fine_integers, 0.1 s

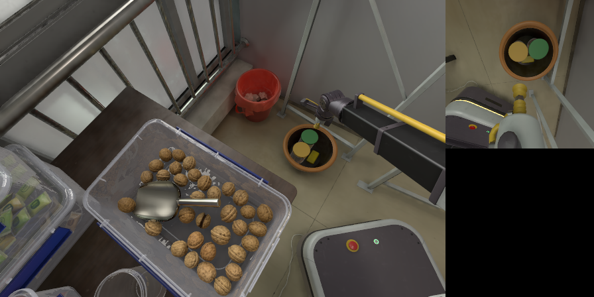R 700 75 398, 0 -1 -100, 78 -63 0, 40. Camera 293 472 1279, 40 3 -91, -16 -98 -10
70044,7550,39797,28304,13530,-39,4000

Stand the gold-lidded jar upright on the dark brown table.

69844,8160,34788,28232,13681,-39,4000
